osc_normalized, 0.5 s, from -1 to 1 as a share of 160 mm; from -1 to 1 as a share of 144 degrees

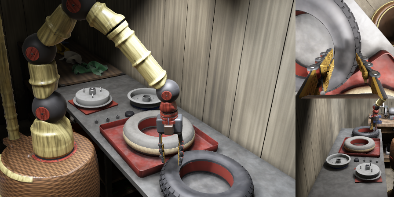R 268 -414 130, 6 -9 -99, -49 86 -11, 52. Base. Camera -600 -960 849, 72 55 -42, 62 -78 3

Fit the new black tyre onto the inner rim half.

[-0.025, -0.020, -0.051, 0.001, 0.000, -0.001, -0.55, 0.000, 0.000, 0.000]
